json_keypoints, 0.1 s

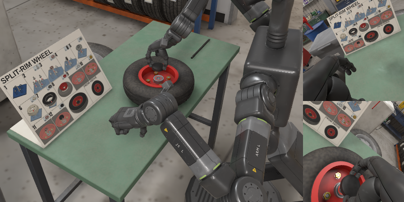R 450 -2 153, -6 2 -100, 98 -17 -6, 45, tips 15 16 124, 23 76 125, 7 76 125, -10 42 56, -22 41 51. L 379 409 190, 8 -18 -98, -100 2 -8, 64, tips 15 -7 124, 23 -86 126, 6 -86 125, -10 -40 66, -22 -39 59. Base. Camera 42 1039 940, 29 -69 -66, -92 -39 0
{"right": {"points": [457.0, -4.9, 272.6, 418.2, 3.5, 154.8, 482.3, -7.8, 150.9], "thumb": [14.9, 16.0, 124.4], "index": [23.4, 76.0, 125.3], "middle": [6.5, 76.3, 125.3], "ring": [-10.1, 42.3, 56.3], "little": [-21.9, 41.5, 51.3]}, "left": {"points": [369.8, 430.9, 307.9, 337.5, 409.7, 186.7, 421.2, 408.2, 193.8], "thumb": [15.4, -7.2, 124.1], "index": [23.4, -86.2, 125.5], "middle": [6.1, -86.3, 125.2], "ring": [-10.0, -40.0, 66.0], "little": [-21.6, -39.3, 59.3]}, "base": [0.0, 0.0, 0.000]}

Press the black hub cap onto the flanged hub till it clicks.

{"right": {"points": [455.5, -11.5, 243.7, 423.9, -5.4, 125.3, 473.8, -14.1, 122.5], "thumb": [16.0, 29.7, 122.1], "index": [22.9, 69.4, 124.5], "middle": [6.4, 68.0, 123.4], "ring": [-10.6, 41.8, 56.8], "little": [-21.2, 40.6, 52.0]}, "left": {"points": [368.3, 425.2, 308.8, 329.6, 419.5, 187.8, 413.7, 418.8, 190.1], "thumb": [15.4, -7.5, 124.1], "middle": [6.1, -86.2, 125.1], "ring": [-10.0, -40.5, 65.6], "little": [-21.4, -39.3, 59.3]}}
